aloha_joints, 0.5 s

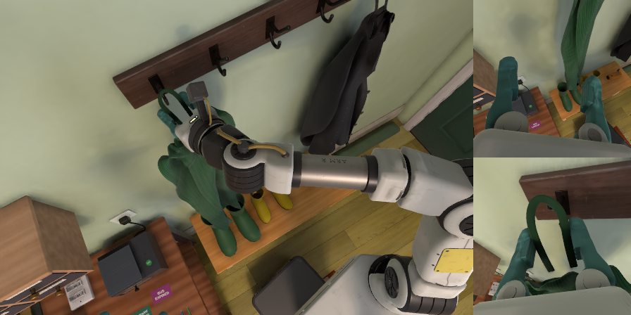R joints 45 25 88 91 -95 42 -106, 628 -24 1644, 96 4 -28, 5 -100 3, 35. L joints 118 78 137 125 143 -54 -34, 396 245 1600, 75 -49 -44, -65 -69 -33, 72. Torso joints 990. Camera 328 48 2100, 31 -19 -93, -65 -75 -7
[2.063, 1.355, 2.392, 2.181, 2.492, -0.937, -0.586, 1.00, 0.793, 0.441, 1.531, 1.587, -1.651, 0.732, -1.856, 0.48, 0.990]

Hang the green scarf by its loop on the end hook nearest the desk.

[2.062, 1.356, 2.391, 2.180, 2.492, -0.937, -0.587, 1.00, 0.690, 0.465, 1.429, 1.515, -1.614, 0.727, -1.914, 0.35, 0.990]
